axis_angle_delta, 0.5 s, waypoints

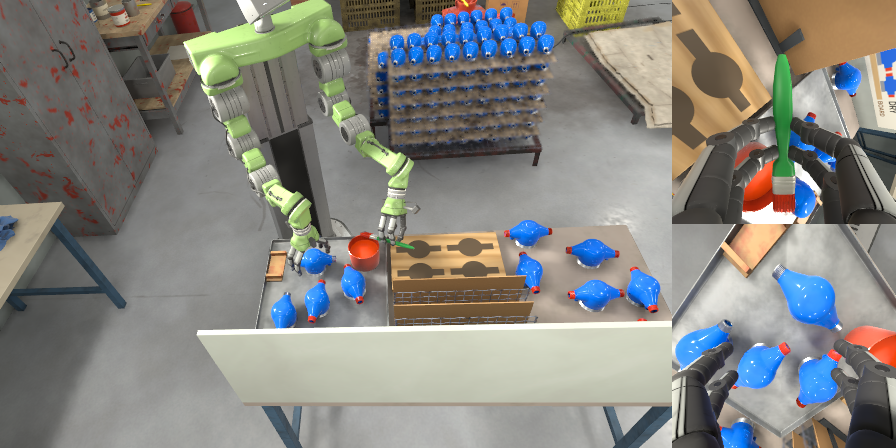R 540 -170 166, 1 1 -100, -28 96 0, 112, tips 18 -64 147, 18 64 147, -18 64 147, -18 -64 146. L 632 98 182, 41 -42 -81, 31 -77 56, 12, tips 18 12 146, 18 -16 146, -18 -11 145, -18 11 145. Base. Camera 1538 -411 1396, -65 23 -73, 45 88 -12

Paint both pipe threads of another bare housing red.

right position: -3.6 1.5 0.6; rotation: -0.01 0.01 1.00 21.6; gripper: 11.1; thumb: 0.0 0.0 0.0; index: 0.0 0.0 0.0; middle: 0.0 0.0 -0.1; ring: 0.0 0.0 0.0
left position: 0.0 0.0 0.0; gripper: 0.0; thumb: 0.0 -3.2 -2.0; index: -0.1 4.6 -3.2; middle: 0.0 4.4 -3.4; ring: -0.1 -4.2 -3.1
base: 0.0 0.0 0.0
